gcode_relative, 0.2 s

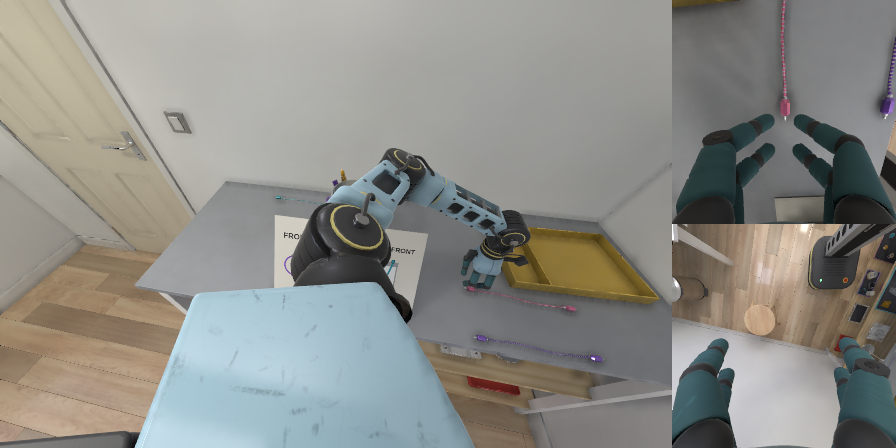R 329 -487 513, 0 0 -100, 0 100 0, 112, tips 19 -66 131, 19 66 131, -19 66 131, -19 -66 131. L 495 403 64, 4 -1 -100, -30 -95 0, 19, tips 19 18 131, 19 -18 131, -19 -18 131, -19 18 131. Base. Head 86 46. Camera 58 80 671, 5 69 -72, 100 -7 0

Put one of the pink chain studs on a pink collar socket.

T2 G91 G1 X2.1 Y-1.2 Z-2.3
